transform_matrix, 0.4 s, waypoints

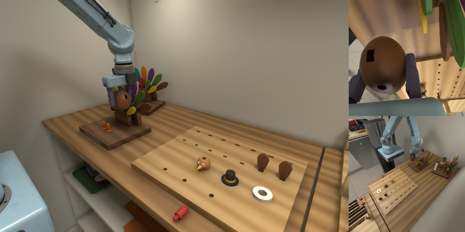R 521 82 168, 0 -1 -100, 100 0 0, 57. Base. Camera 145 -482 363, 69 62 -38, 66 -75 -1
matrix: 0.005 1.000 -0.001 0.521 1.000 -0.005 -0.006 0.082 -0.006 -0.001 -1.000 0.168; gripper: 0.057
base: 0.000 0.000 0.000

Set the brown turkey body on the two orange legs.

matrix: 0.003 1.000 -0.003 0.508 1.000 -0.003 -0.003 0.173 -0.003 -0.003 -1.000 0.153; gripper: 0.047
